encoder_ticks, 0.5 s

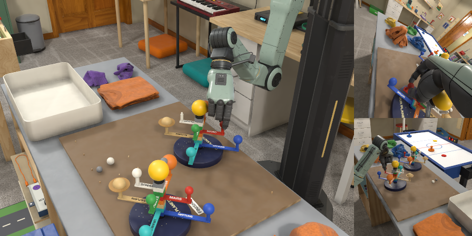R joints -33 7 128 23 -104 -28, 393 317 910, 0 0 -100, 29 96 1, 4, tips 16 40 148, 26 72 150, 8 54 76, -13 51 67. Torso joints 609. Base. Camera 691 1274 1543, -13 -84 -53, -99 16 0
1671,2125,3507,2315,870,1730,4,16,40,148,26,72,150,8,54,76,-13,51,67,609,0,0,2048

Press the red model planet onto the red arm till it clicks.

1673,2132,3514,2318,852,1735,0,22,64,139,26,48,140,8,54,76,-13,51,68,609,0,0,2048
